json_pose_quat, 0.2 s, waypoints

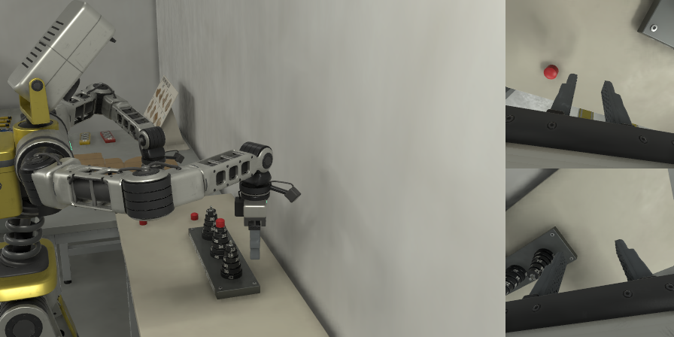R 475 -325 177, 0 0 -100, -35 -94 0, 70. L 348 200 84, 0 -1 -100, 9 -100 1, 36. Base. Camera 51 -1527 813, 31 89 -33, 94 -33 0
{"right": {"position": [0.475, -0.325, 0.177], "rotation": [0.000, -0.984, 0.177, 0.001], "gripper": 0.070}, "left": {"position": [0.348, 0.200, 0.084], "rotation": [0.004, 0.999, 0.044, -0.001], "gripper": 0.036}, "base": [0.000, 0.000, 0.000]}

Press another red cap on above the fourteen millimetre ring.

{"left": {"position": [0.329, 0.241, 0.063], "rotation": [0.001, 0.999, 0.052, -0.002]}}
